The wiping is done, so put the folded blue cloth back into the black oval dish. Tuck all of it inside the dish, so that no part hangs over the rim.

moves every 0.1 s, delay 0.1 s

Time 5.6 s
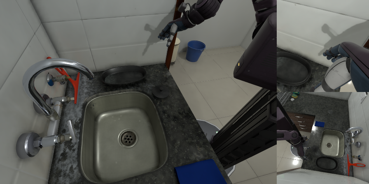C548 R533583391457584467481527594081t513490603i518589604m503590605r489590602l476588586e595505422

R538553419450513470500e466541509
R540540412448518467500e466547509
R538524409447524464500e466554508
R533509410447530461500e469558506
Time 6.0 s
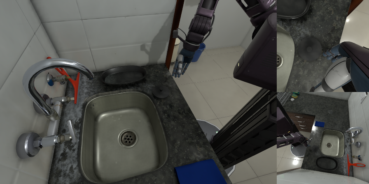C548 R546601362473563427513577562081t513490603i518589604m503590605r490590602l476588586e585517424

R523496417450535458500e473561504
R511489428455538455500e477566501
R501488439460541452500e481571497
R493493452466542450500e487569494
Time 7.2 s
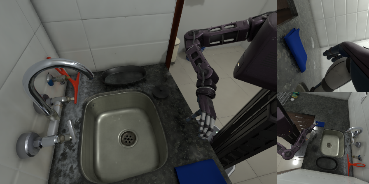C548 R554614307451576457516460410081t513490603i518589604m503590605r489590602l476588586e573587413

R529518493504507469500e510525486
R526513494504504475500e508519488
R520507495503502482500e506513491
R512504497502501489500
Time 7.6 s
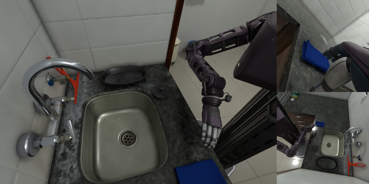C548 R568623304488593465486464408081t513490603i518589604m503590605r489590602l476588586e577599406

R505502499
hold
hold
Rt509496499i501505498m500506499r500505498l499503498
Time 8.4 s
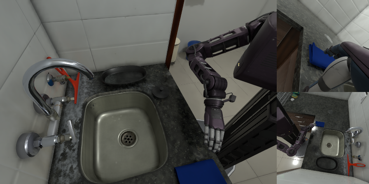C548 R570624303494594467483466407081t531477597i520596601m503606600r487606595l473593583e577599406

Rt519498492i501507496m500511494r499511491l498505496
Rt519499491i501507496m500508496l498505496
Rt518499489i501507496m500507496l498504495
Rt517500487i500507495m500506495r500501499l498504495
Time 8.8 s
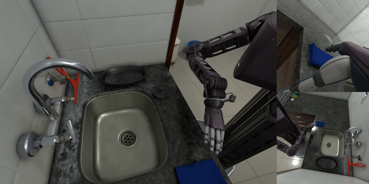C548 R570624303494594467483466407081t555479589i521603597m503620593r486618585l470598578e577599406

Rt516499486i500506495l499504495
Rt514502488i500506495l499504495
Rt511503490i501506494l499504495
Rt512504487
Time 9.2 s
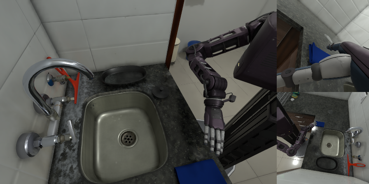C548 R570624303494594467483466407081t576480574i521608594m503625589r486619585l470600576e577599406

R500503499t512505486i501506494e504507499
R500510496499500500500t510505488i501506494e510517496
R500517494498501500500t509506487i501506494e516524494
R500523492498501500500t509507486i500506494e519527492
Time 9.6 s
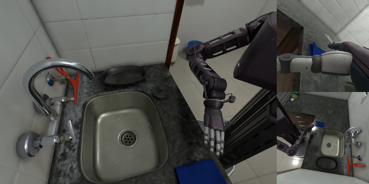C548 R570626302494594466483465408081t589485558i522612590m503625589r486619585l469601574e581605404

R499526492498500500500t508507486i500506494e518524492
R499526493498500500500t506506486i500505494e512515495
R500521495t505505482i501503496e505505498
R500516498t504506482
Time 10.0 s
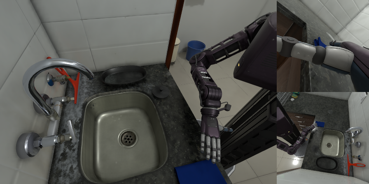C548 R570635299494593463483463409081t598495544i522618585m503625589r486619585l469602574e585611402

R500510499
R500505500
Ri500503497
hold
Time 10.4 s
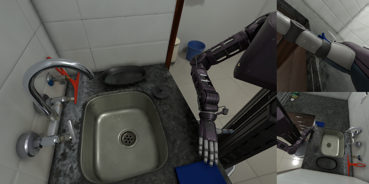C548 R570640299493593463483462409081t602501527i522617586m503625589r486619585l469602573e586612402

hold
R499501500i499500500
R498503499i500499501
R498505499
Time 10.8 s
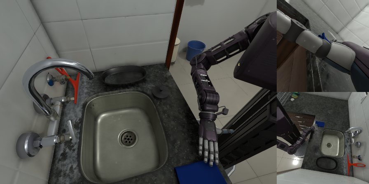C548 R569640299493593463483463409081t602501526i522619584m503625589r486619585l469603573e586612402

R499506499499500501500
R499506500
R499505500
R499505500
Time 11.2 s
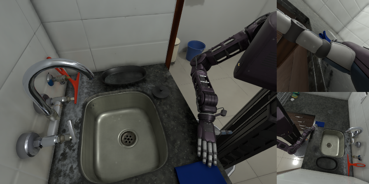C548 R569642299493592462483462409081t602501526i522618584m503625589r486619585l469603573e587613402

R499506500
R499506500
R500506500e497497500
R500506500
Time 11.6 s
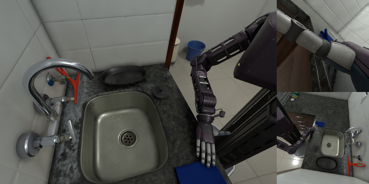C548 R569644299493592462483461409081t602501526i522619584m503626588r486619584l469603573e587612402

R500507500
R500508500
R500499500500500500500
R500498500501500500500
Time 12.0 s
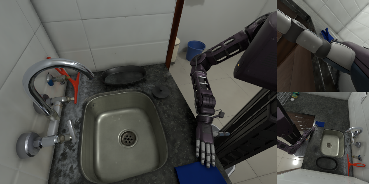C548 R569646299492592461483460410081t602501526i522621582m503628586r486621583l469603573e587613402

hold
hold
hold
hold
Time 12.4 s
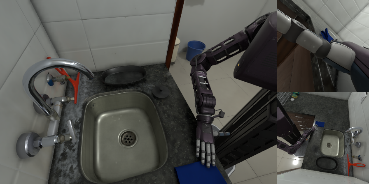C548 R569645299492592461483460410081t602501526i522620583m503627587r486620584l469603573e587612402

R499501500501500499500
R499501503
R499502506
R498502510501500500500
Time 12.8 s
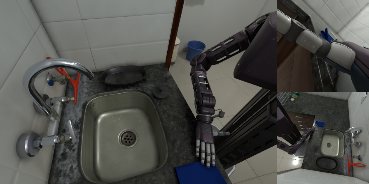C548 R569645299493592461483461410081t602501526i522620583m503627587r486620584l469603573e586612403

R498502513
R497502516
R497502518
R497502517
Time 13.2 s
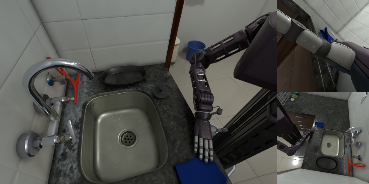C548 R568645304493592461483461410081t602501526i522620583m503627586r486620583l469603573e586611409

R498502514
R499502508
hold
hold
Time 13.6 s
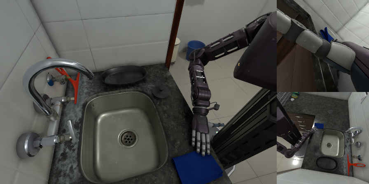C548 R567645309493592461483460410081t602501526i522620583m503627586r486620583l469603573e586610412

hold
R499502503
R498502508
R498502513501501500500
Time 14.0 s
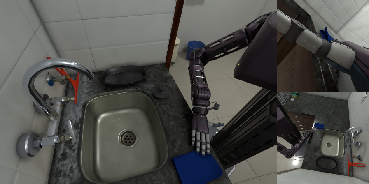C548 R567645309493592461483460410081t602501526i522620582m503628586r486620583l469603573e586610413

R498502518501502500500
R497502523501503500500
R496502528501503499500
R496502530501503499500
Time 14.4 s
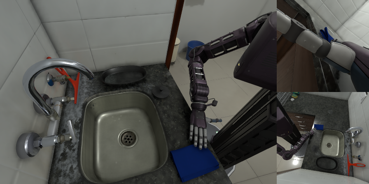C548 R566645317491592461481460410081t602501526i522620582m503628586r486620583l469603573e589609421

R496502531501503500500m500498503
R496502531502503500500
R496502531502503499500
R497502529501503499500
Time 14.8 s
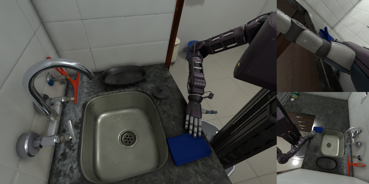C548 R565645329490592462478461411081t602501526i522620582m504628586r486620583l469603573e592607432

R497502525
R498502520501502500500
R498502515
R498502510
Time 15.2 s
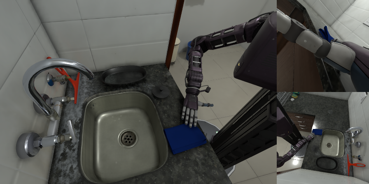C548 R564645339489592462475460412081t602501526i522620582m504628586r486620583l469603573e595604439

R499502505501501499500
hold
hold
hold
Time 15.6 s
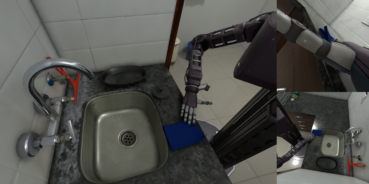C548 R564645340489592462474460412081t602501526i522620582m504629586r486620583l469603573e595604440

R499499500
R499492500e499491499
R499483500e499482499
R500476499501500500500e499476500
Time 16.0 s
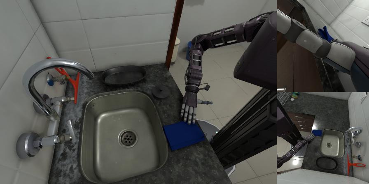C548 R564643341489592462474461412081t602501526i522619584m504627588r486619584l469603573e595600440

R500474499e499476500
R500475499e500477500
R500479499e500478500
R500485499e501481499
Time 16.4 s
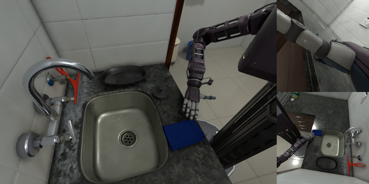C548 R564633341489592463474461411081t602501526i522618584m504626589r486619584l469603573e595591440

Re501489499
hold
hold
hold
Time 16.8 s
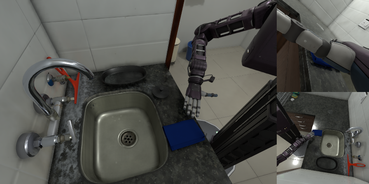C548 R564631341489592463474462411081t602501526i522618584m504626589r486619584l469603573e595588439

hold
hold
Re503504500
Re507509499
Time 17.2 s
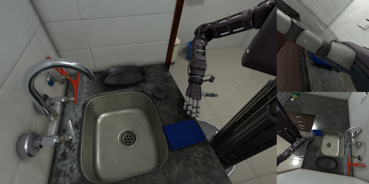C548 R564630341489592463474461411081t602501526i522618584m504626589r486619584l469603573e595588439

Rt498496511i498490509m500485510r502484512l503495506e510513498
R500498498500502499500t486489538i495465521m500459516r504466518l508482515
R499495497499504497500t465486558r503469515
R497492495499507496500t440491560
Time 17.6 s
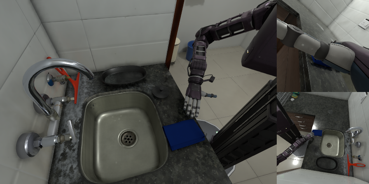C548 R564630340489592463472462412081t596494551i519598600m504599603r489596599l474591583e598593438

R496490492499510494500t423504543r500493501
R494489489498512493500m500497500r500497500l501499501
R493488487498513492500
R492488486498515491500t490505501
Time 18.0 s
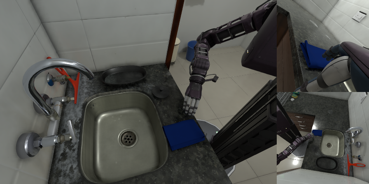C548 R562626337492592462457463418079t518492604i517584605m504584605r489584602l476582589e601599433

R491489484498516490500t498506502i500496501m500497501e502515477
R490490483497516490500t499501500i500499500m500499500e501513475
R489491483497516491500l500501500e501512474
R490493483498516491500
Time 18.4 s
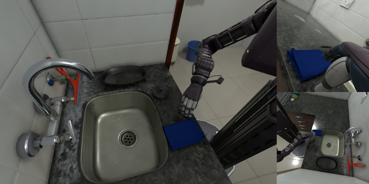C548 R558622331497592460436467431073t513496605i517581606m504582605r489584602l477583589e602604423

R490495482498516491500
R490496482498516490500e498507471
R490498482497515490500e493502475
R489500482498515491500e490498478
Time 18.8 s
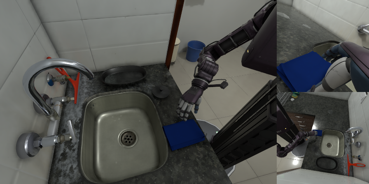C548 R554619324500590457418475448074t512496605i517582605m504583605r489584602l477582589e600607412

R489502482498515491500e490497479
R491504484498514492500e491496482
R493507487498513493500e493496486
R494509490499510494500e495497489
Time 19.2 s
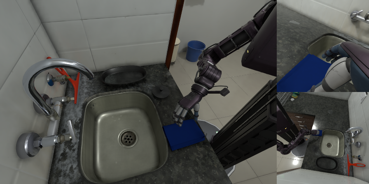C548 R550620318502589454408484464074t512496605i517582605m504583605r489584602l477582589e597606406

R495510492499508495500e497498491
R497512495e498499496
R499512497e498499500
R499509499e499499502
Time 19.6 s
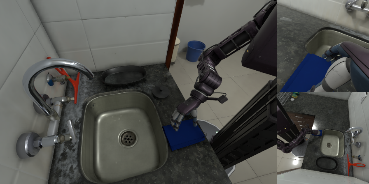C548 R548625314503588452404490475074t512496605i517582605m504583605r489584602l477582589e595605403

Re499499501
hold
hold
R500501500
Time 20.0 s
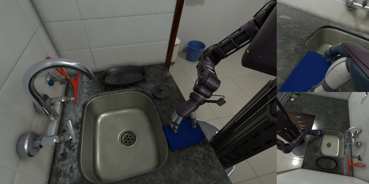C548 R548627314503588452404490475074t512496605i517582605m504583605r489584602l477582589e595605403

R500503500
R500505500500499500500
R499506500
R499506500500499500500
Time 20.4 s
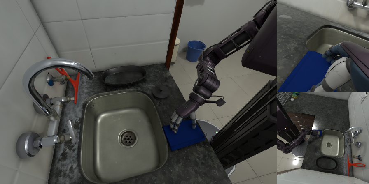C548 R548628314503588452404490475074t512496605i517582605m504583605r489584602l477582589e596605403

R499506500500498500500
R500506500
R500506500
R500506500
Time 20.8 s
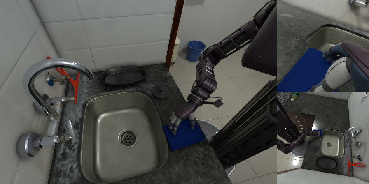C548 R548630315504588453404490473074t512496605i517582605m504583605r489584602l477582589e596605403

R500506500
R500506500
R500508499500500500500
R500500499t499500499
